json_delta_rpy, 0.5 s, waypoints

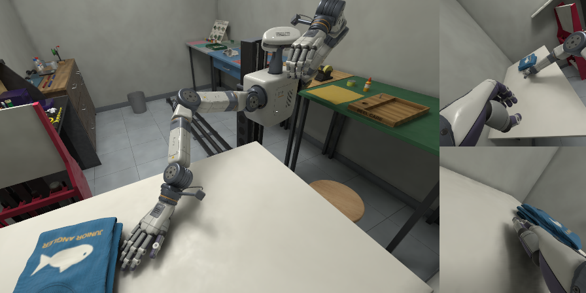R 393 -881 762, 24 -27 -93, 31 -89 34, 30, tips 55 104 74, 27 143 97, 5 153 102, -17 144 98, -40 123 85. L 370 -306 1143, 5 -25 -97, -13 96 -25, 22, tips 15 -28 124, 21 -66 125, 4 -65 125, -13 -67 121, -28 -68 109. Base. Camera 777 -917 1362, -66 48 -58, 61 79 -5

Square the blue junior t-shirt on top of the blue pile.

{"right": {"position": {"x": -6.5, "y": -16.2, "z": -0.7}, "rotation": {"roll": 0.0, "pitch": 0.0, "yaw": -0.1}, "thumb": {"thumb_x": 0.1, "thumb_y": 0.3, "thumb_z": -0.6}, "index": {"index_x": 0.0, "index_y": 0.1, "index_z": -0.2}, "middle": {"middle_x": 0.0, "middle_y": 0.1, "middle_z": 0.3}, "ring": {"ring_x": -1.7, "ring_y": -0.1, "ring_z": 0.1}}, "left": {"position": {"x": 0.0, "y": -0.4, "z": -0.2}, "grip": 0.24, "thumb": {"thumb_x": 0.1, "thumb_y": 0.6, "thumb_z": 0.2}, "index": {"index_x": 0.0, "index_y": -0.6, "index_z": 0.4}, "middle": {"middle_x": 0.0, "middle_y": -0.1, "middle_z": 0.0}, "ring": {"ring_x": 0.0, "ring_y": -0.1, "ring_z": 0.0}, "little": {"little_x": 0.1, "little_y": 0.5, "little_z": -0.1}}}
